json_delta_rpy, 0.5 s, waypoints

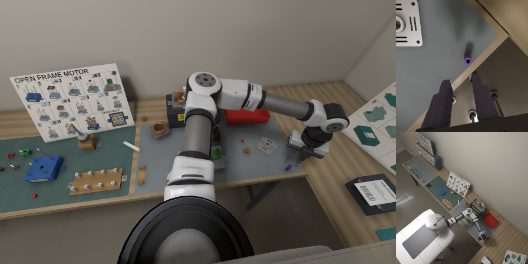R 496 -421 103, -1 0 -100, -59 -81 0, 26. Base. Head -9 52. Camera 244 -12 664, 61 -9 -79, -15 -99 0

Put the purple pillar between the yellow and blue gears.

{"arm": {"position": {"x": -4.3, "y": -16.2, "z": -28.0}, "rotation": {"roll": -0.4, "pitch": -0.1, "yaw": 0.0}}, "base": {"forward": -0.1, "left": 0.1, "turn_left": 0.0}, "head": {"pan": -0.1, "tilt": 0.0}}
